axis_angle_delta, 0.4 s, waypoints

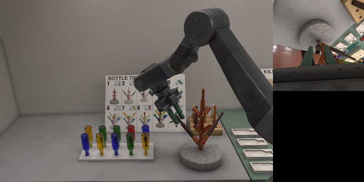R 559 -158 171, -44 -21 -87, -8 -96 27, 28. Base. Camera -10 685 712, 64 -67 -37, -73 -68 -5

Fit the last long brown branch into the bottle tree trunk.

position: 2.3 -0.1 4.8; rotation: 0.48 -0.61 0.63 2.4
base: 0.0 0.0 0.0
